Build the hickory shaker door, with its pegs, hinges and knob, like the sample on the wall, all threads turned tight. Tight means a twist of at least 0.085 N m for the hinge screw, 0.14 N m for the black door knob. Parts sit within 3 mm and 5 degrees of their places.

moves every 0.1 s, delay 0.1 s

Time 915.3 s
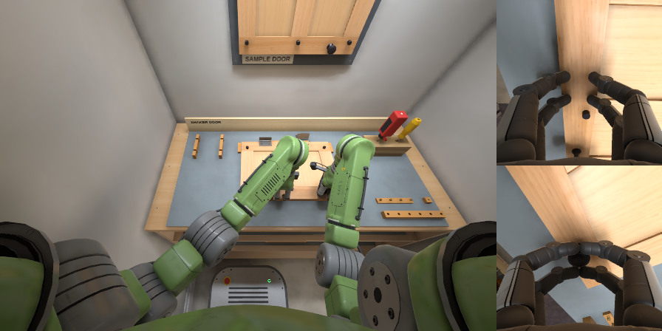C557 R571664328500600500548500588000t519493630i518508630m482506630r482493630e551624258 L527666329500600500500500600023t519519646i518480647m482481647r482519647e476613272 E500556

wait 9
Lr500500501
Li500500501
Li500500501
Li500501500
Li500501500
Li500500499
Li500500499
Rt500504497i500492495m500492495r500509495 L499504499500500500500i500501500
Rt500497499i500500498m500501498r500500498 Li500500501
Rt500490501i500508500m500510500r500491500
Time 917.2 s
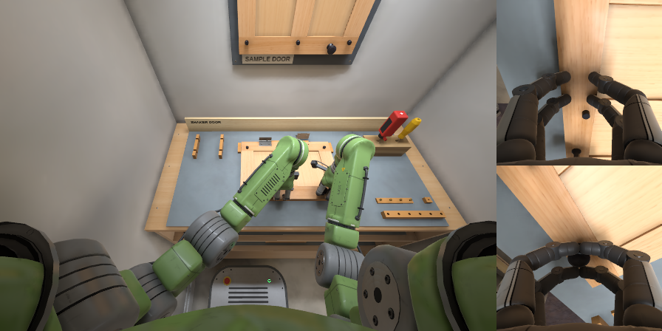C557 R571664328500600500552500585000t519493630i518508630m482506630r482493630e551625258 L528666329501600500500500600023t519519646i518481646m482481646r482519647e476614272 E500556

Rt500488503i500510501m500512501r500488501 Lr500501500
Rt500488503i500512502m500514502r500487502
R499499499500500500500t500496500i500506501m500507501 Lm500499500
R499499499i500502500m500502500r500498500
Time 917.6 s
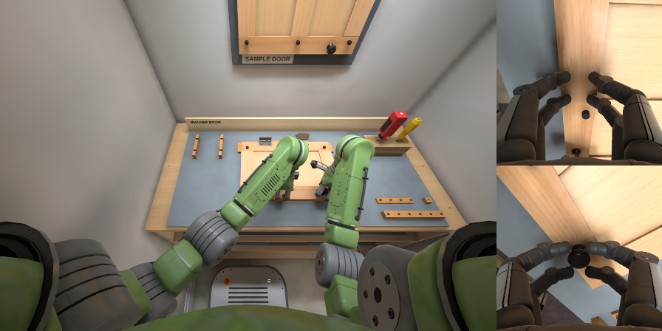C557 R571664328500600500552500586019t519482632i518517631m482517631r482483631e551625257 L528666328500600500500500600022t519519646i518481646m482481646r482519646e476614272 E500556

hold
R499500500500486500500
R499500500500463500500
R499499499500449500500 Li500499500
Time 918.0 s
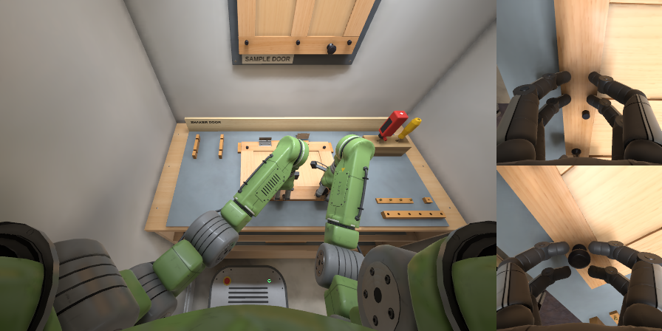C557 R571664328500600500545500589022t519481631i518519631m482519631r482481631e551624257 L528666328500600500500500600022t519519646i518481646m482481646r482519646e476613272 E500556

R499499499500445500500 Li500499501
R500500499501445500500 Lm500500501r500501501
R500500500501445500500
R499499500500445500500 Lr500502501
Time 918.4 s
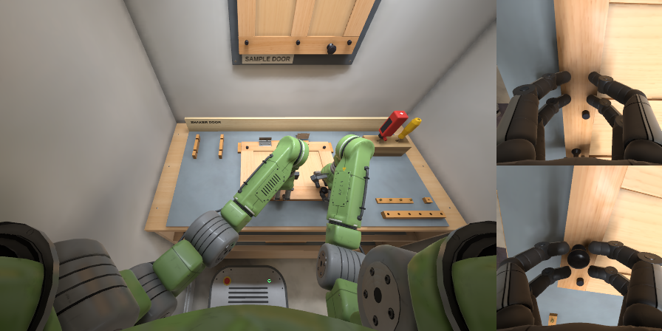C557 R571664328500600500467500594022t519481631i518519631m482519631r482481631e550621256 L528666328500600500500500600022t519519646i518481646m482480646r482519646e476614272 E500556

R499499499500444500500 Li500498501
R499500499500444500500
R499500500500445500500e500496500
R499499500500445500500e500500501
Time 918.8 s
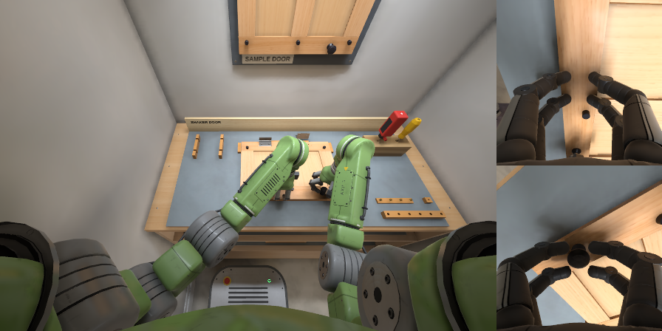C557 R571665328499600500408500538022t519481631i518519631m482519631r482481631e550617256 L528666328500600500500500600022t519519646i518481647m482481647r482519647e476614272 E500556

R499499499500445500500e500501500
R500500499501445500500e500501499
R500500499501445500500e500500500 Lm500499500
R499500499500445499500e500500500 Li500497501
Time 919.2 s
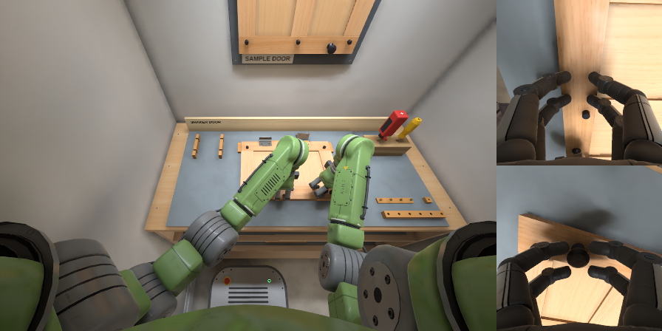C557 R571664328499600500406499467022t519481631i518519631m482519631r482481631e550617256 L528666328500600500500500600022t519519646i518481647m482481647r482519647e476613272 E500556

R499499500500444499500e500500500
R499499500500444500500e500501500
R499499499500445500500e500500500
R500500499500445500500e500500499
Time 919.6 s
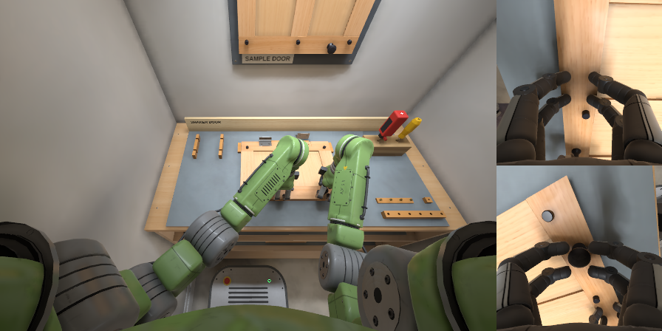C557 R571664328500600500461500408022t519481631i518519631m482519631r482481631e550617256 L528666328500600500500500600023t519519646i518481646m482481646r482519647e476613272 E500556

R500500499500445500500e500501500
R499500499500445500500e500501500 Lm500499501
R499499500501445500500 Lr500503501
R499499500501459500500 Li500497501
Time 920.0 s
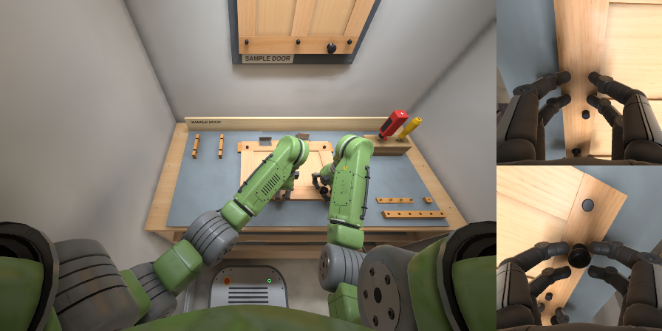C557 R571664328500600500551499414022t519481631i518519631m482519631r482481631e550617255 L528666328500600500500500600023t519519646i518481646m482481646r482519647e476613272 E500556

R499500499500481500500
hold
Rt500502500i500499500
Rt500506500i500495500m500495500r500505500
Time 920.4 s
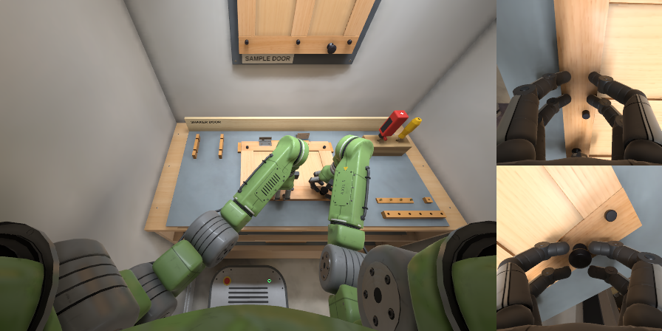C557 R571664328500600500579500439022t519481631i518519631m482519631r482481631e550615255 L528666328501600500500500600022t519519646i518481646m482481647r482519647e476613272 E500556

Ri500495500
Ri500495500m500495500r500505500 Li500496501
Rt500503500i500495500m500495500r500505500
Ri500495500m500495500r500505500
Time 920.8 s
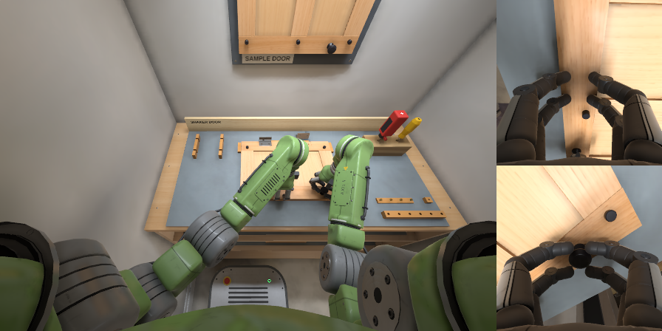C557 R571664328500600500579500439012t519487631i518515631m482515631r482485631e550615255 L528666328501600500500500600023t519519646i518481646m482481647r482519647e476613272 E500556

Rt500503500i500500499m500495500r500505500
Rt500504500m500495500r500505500
Rm500494500r500505500 Lr500503501
Rt500504499m500494499r500506499 Li500497502
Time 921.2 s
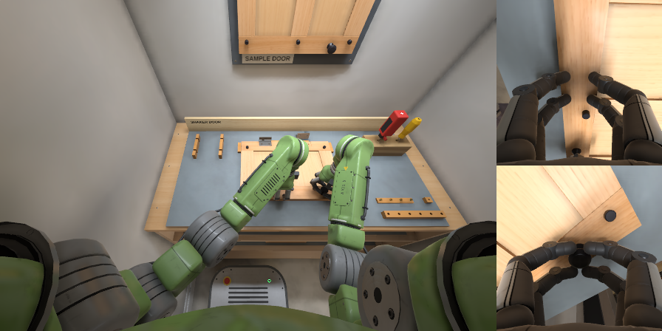C557 R571664328500600500579500439007t519490631i518513630m482510632r482491631e550615255 L528666328501600500500500600023t519519646i518480646m482481647r482519647e476613272 E500556

Rt500505499r500505499
hold
Rt499502498i500496498m500493496r500505497 Lr500503500
Rt499505496i500491496m500489493r500509494
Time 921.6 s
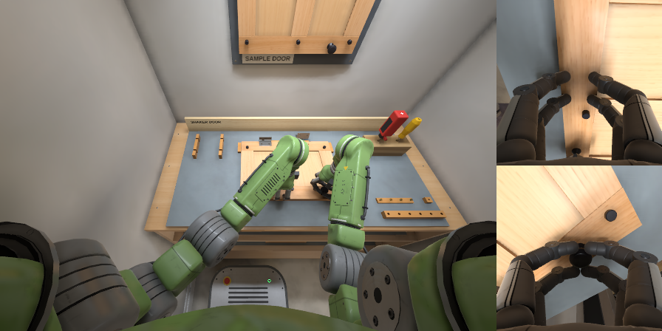C557 R571664328500600500579500439006t519492632i518514630m482509632r482493632e550615255 L528666328500600500500500600023t519519646i518480647m482481647r482520647e476613272 E500556

Rt500507494i500488494m500486491r500512492 Li500497501
R500500499500514500500t500507495i500490495
R500500499500537500500i500491496m500487493r500511494 Lr500499500
R499501500500551500500m500489494r500509495 Lm500498500
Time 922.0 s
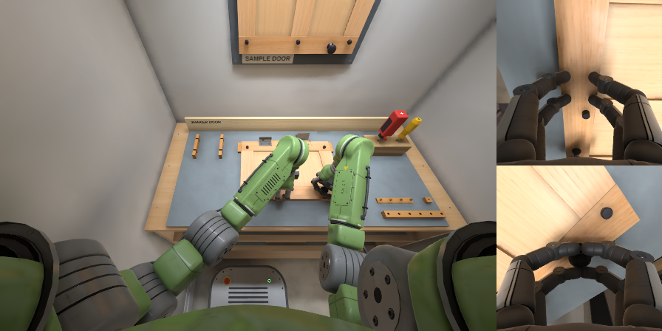C557 R571664328500600500574500432000t519494629i518510629m482507630r482495629e550616255 L528666329500600500500500600023t519519646i518480647m482481647r482522647e476613272 E500556

R499501499500555500500 Lr500498500
R499501499500556500500
R499501499500556500500 Lr500498500
R499501499500556500500 L498504498
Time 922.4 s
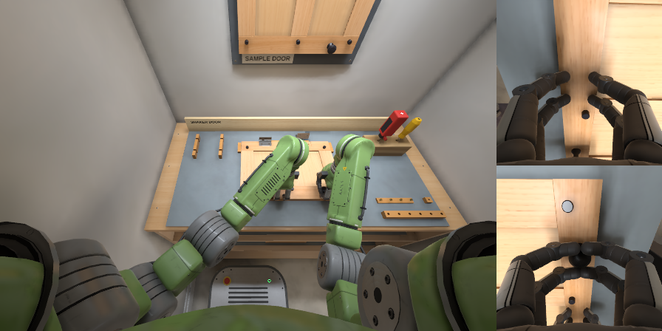C557 R571664328500600500493500400000t519494629i518510629m482507630r482495629e550620256 L528666329500600500500500600024t519519646i518480647m482480646r482521647e476613272 E500556

R499501499499556500500
R498501499499556500500e501505502 Li500498501r500498500
R498501499500556500500e500501500
R498501499500556500500
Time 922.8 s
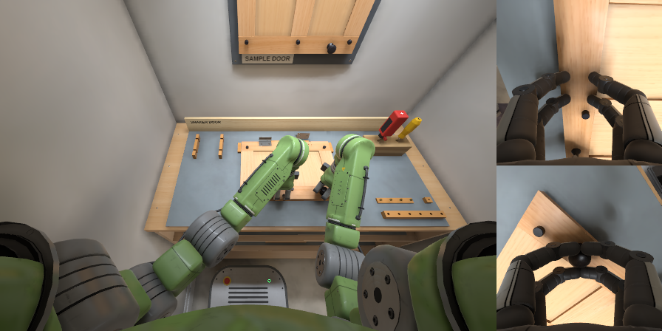C557 R571664328500600500421500438000t519494629i518510629m482506630r482495629e551623257 L527666328500600500500500600024t519519646i518480646m482480646r482520646e476613272 E500556

R498501499500556500500e500502502 Lm500500501
R498501499500556500500e500500501
R498501499500556500500e500499501 Li500498502
R498501499500556501500e500500501 Lr500500501
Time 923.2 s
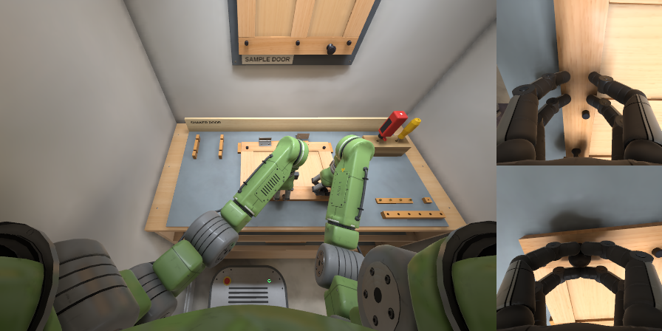C557 R571665328500600500402500517000t519494629i518510629m482506630r482495629e551624257 L527666328500600500500500600023t519519646i518480646m482480647r482519646e476614272 E500556

R498501500500556501500e500500501
R498501500500556500500e500500501 Lr500501500
R498501500500556500500e500501501 Li500498501
R498501500500555500500e500502501
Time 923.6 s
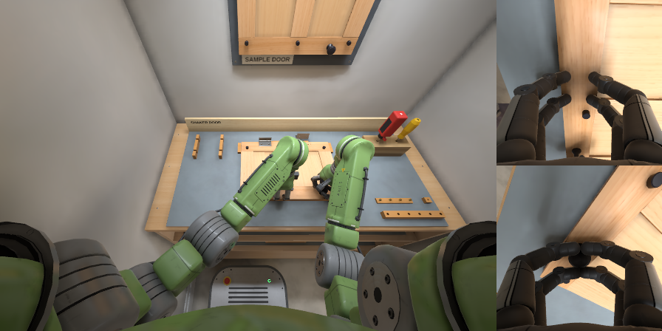C557 R571665328500600500447500585000t519494629i518510629m482506630r482495629e551624258 L527666329500600500500500600023t519519646i518481647m482481647r482519647e476614272 E500556

R498501500500555500500e500501501 Lm500498500
R498500500500556501500e500500501 Li500497501
R498500500500556501500e500500501
R498500500500541500500e500500501
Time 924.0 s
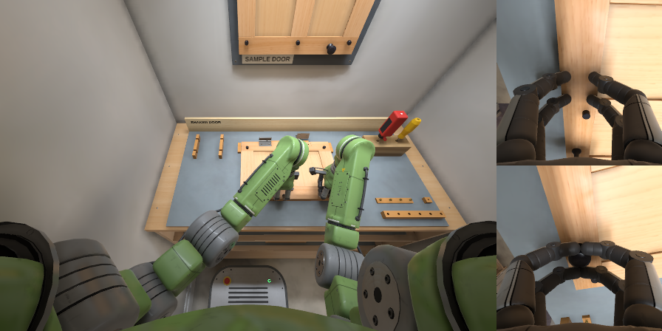C557 R571665328500600500527500596000t519494629i518510629m482506630r482495629e551624257 L527666329500600500500500600023t519519646i518481647m482481646r482519646e476614272 E500556

R498500500500519500500
hold
Lr500501500
Rm500489494r500510495
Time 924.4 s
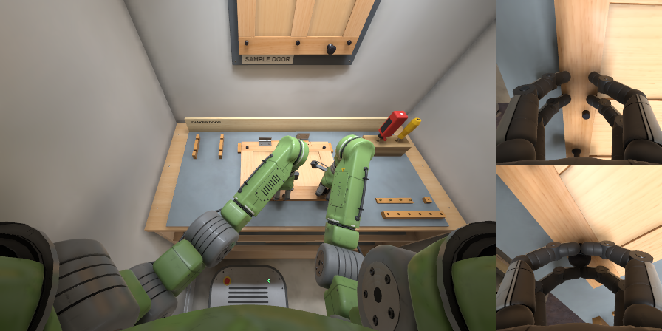C557 R571665328500600500552500585000t519494629i518510629m482506630r482495629e551625257 L527666329500600500500500600023t519519646i518481646m482481646r482519646e476614272 E500556

Rt500503498i500494496m500491495r500507496
Rt500496500i500500499m500500498r500498499
Rt500489502i500507501m500509500r500489501
Rt500487503i500509501m500512501r500487501
R498500500t500488503i500509502r500486502 Lm500499501
Rt500495500i500504501r500489502
Rt500500499r500496501
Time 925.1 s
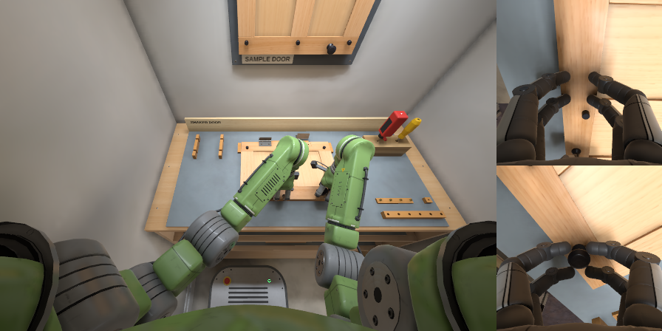C557 R571665328500600500552500585019t519482632i518517630m482516630r482484630e551625257 L527666328500600500500500600023t519519646i518480647m482480646r482519646e476613272 E500556

Rr500501500
R499500499500486500500r500502500
R499500499500463500500
R499499499500449500500
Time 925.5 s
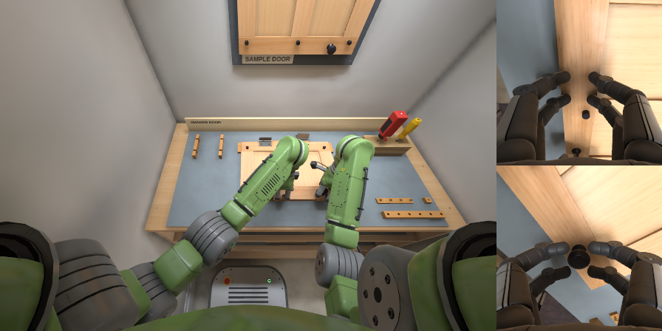C557 R571665328499600500545500589021t519481631i518518631m482518631r482481631e551624257 L528666328500600500500500600023t519519646i518480647m482480647r482519646e476614272 E500556

R499499499501445500500
R499499500501445500500
R500500500500444500500
R500500500500445499500
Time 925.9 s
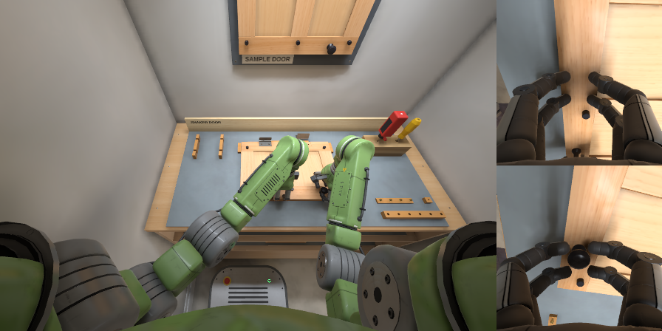C557 R571665328499600500467500594021t519482631i518518631m482518631r482482631e550621256 L528666328500600500500500600023t519519646i518480647m482480647r482519646e476614272 E500556

R499499499500445500500
R499499499500445500500
R499500499500445500500e500497499
R499500499501445500500e500501500
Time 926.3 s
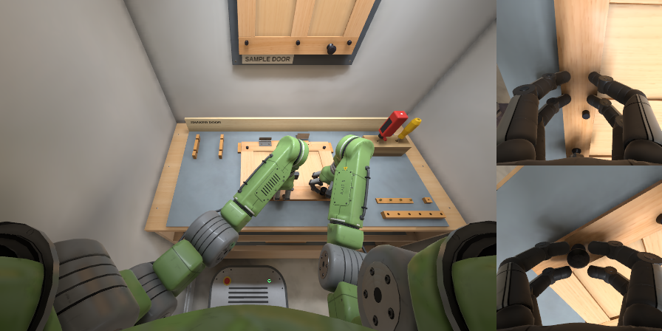C557 R571665328499600500408500539021t519482631i518518631m482518631r482482631e550617256 L528666328500600500500500600023t519519646i518480647m482481647r482519646e476614272 E500556

R499499500501445500500e500502500
R500499500500444500500
R499500499500444500500e500500501 Le499501499
R499500499500445500500e500503500
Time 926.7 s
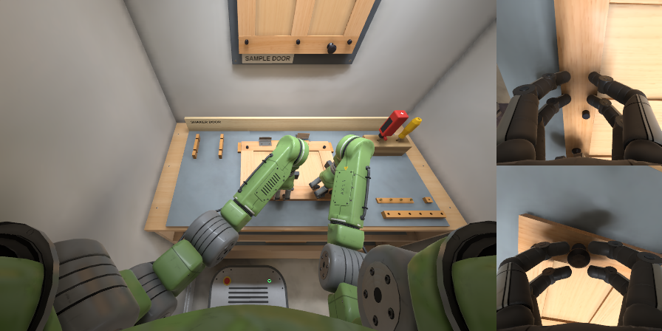C557 R571664328500600500409500457021t519482631i518518631m482518631r482482631e550616256 L528666328500600500500500600023t519519646i518480647m482481647r482519646e476613272 E500556

R499499499500445499500
R500499500501445500500
R499500500500444500500
R499499499500445500500
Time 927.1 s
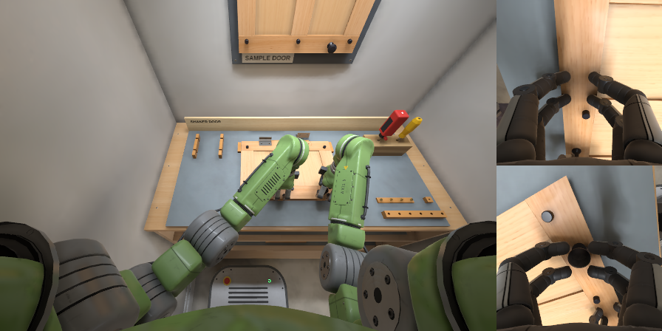C557 R571664328500600500471500404021t519482631i518518631m482518631r482482631e550615255 L528665328500600500500500600023t519519646i518480647m482480647r482519646e476612272 E500556

R499499499501445500500
R500500499501445500500
R499500500500445500500
R499499500500459500500
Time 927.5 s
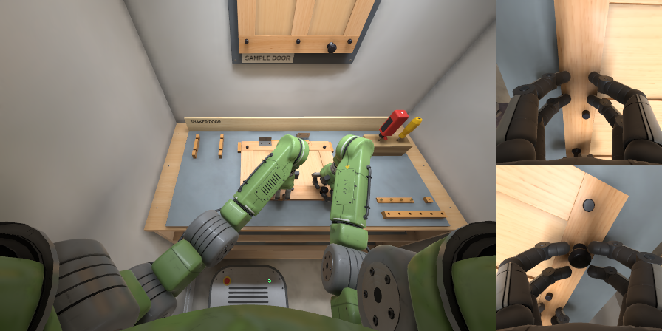C557 R571664328500600500551500414021t519482631i518518631m482518631r482482631e550611254 L528665328500600500500500600023t519519646i518480647m482481647r482519646e476613272 E500556

R500499500500481500500
Re500523502
Ri500499500m500499500r500501500e500523502
R499499499t500505500i500495500m500495500r500505500
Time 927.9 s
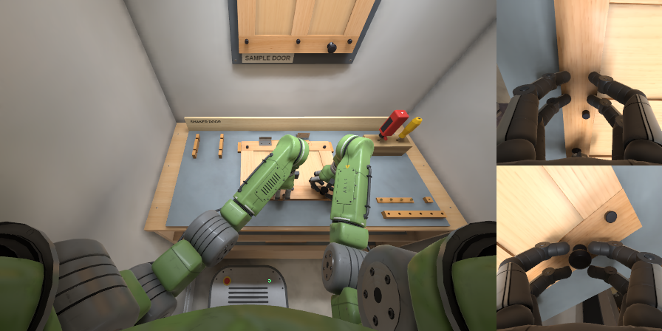C557 R571664328500600500579500439021t519482631i518518631m482518631r482482631e550611255 L528665328500600500500500600023t519519646i518480647m482481647r482519646e476612272 E500556

Re500524502
Ri500495500m500495500r500505500e500523502
Rt500503500i500495500m500495500r500505500e500523502
Rt500503500i500495500m500495500r500505500e500523502
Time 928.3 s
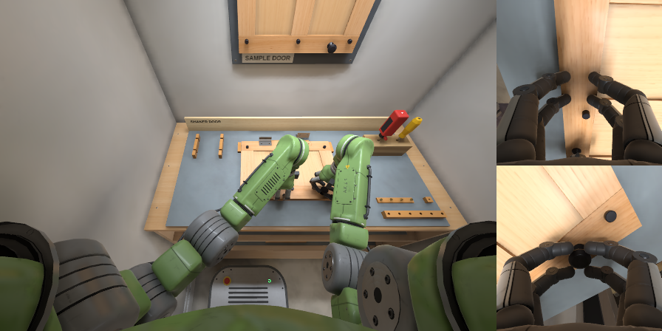C557 R571664328500600500579500439012t519486631i518514631m482514631r482486631e550611255 L528665328500600500500500600023t519519646i518480647m482481647r482519646e476613272 E500556

Rt500503500i500495500m500500499r500505500e500523502
Rt500504500i500494500r500505500e500523502
Rt500504499i500494499m500501499r500506499e500523502 Li500498502
Rt500504500i500493499r500506499e500523502
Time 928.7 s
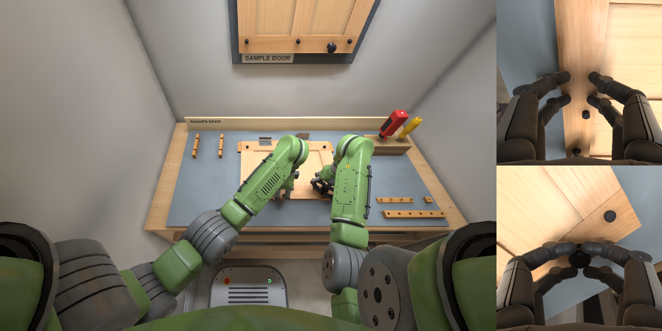C557 R571664328500600500579500439004t519490631i518510632m482513630r482491632e550611255 L528665328500600500500500600023t519519646i518480647m482481647r482519646e476613272 E500556

Rt500505500e500523502
Ri500494498e500524502
Rt500502498i500493496m500496499r500506497e500524502
Rt500504496i500488493m500492497r500510494e500524502
Rt500507494i500485490m500489494r500513491e500524502 Li500498501
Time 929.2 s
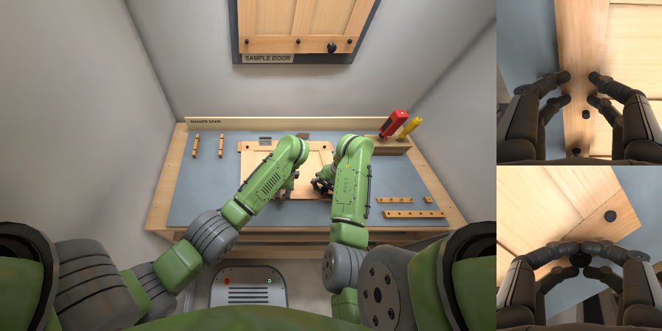C557 R571664328500600500579500439001t519493632i518510633m482512630r482492632e550611255 L528665328500600500500500600023t519519646i518481647m482481647r482519646e476612272 E500556

R499501499500514500500t500506496m500490495
R499502499500537500500i500487492
R499502499500551500500r500510495 Lm500498500
R499502499500556500500 Li500497501
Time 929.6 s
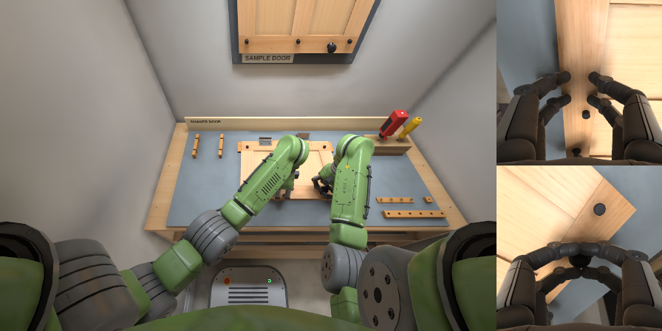C557 R571664328500600500553500415000t519495629i518506630m482509629r482496629e550612255 L528665328500600500500500600023t519519646i518481647m482481647r482519646e476612272 E500556

R499502499499556500500
R499502499499556500500i500489494
R499502499500556500500
R498502499500556500500
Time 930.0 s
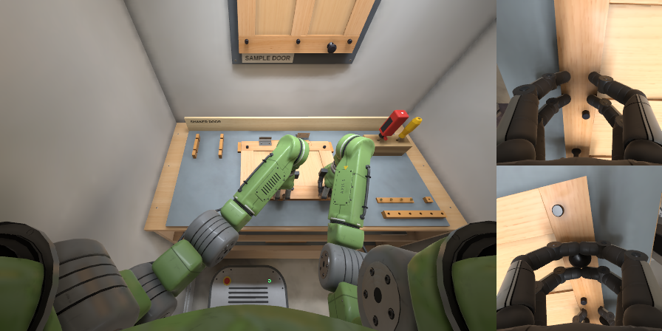C557 R571664328500600500473500404000t519495629i518506630m482509629r482496630e550617256 L528665328500600500500500600023t519519646i518480646m482480646r482519646e476612272 E500556

R498502499500556500500
R498502499500556500500
R498502499499556501500
R498502499499557501500e501506502 Lm500499501
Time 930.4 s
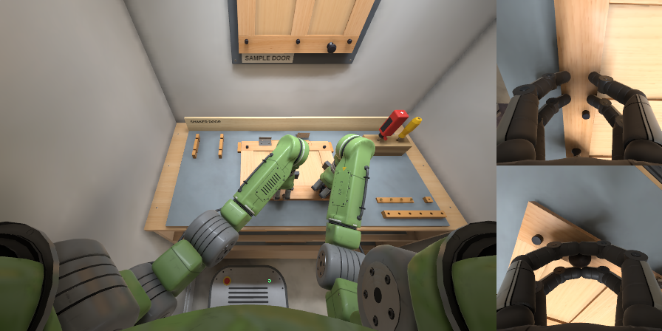C557 R571664328500600500411501455000t519495629i518506630m482509629r482496630e550622257 L527665329500600500500500600023t519519646i518480646m482480646r482519646e476612272 E500556

R498502499500557500500 Lr500500501
R498501499500556500500e500503501
R498501500500556500500e500498500 Le499504499
R498502500500556500500
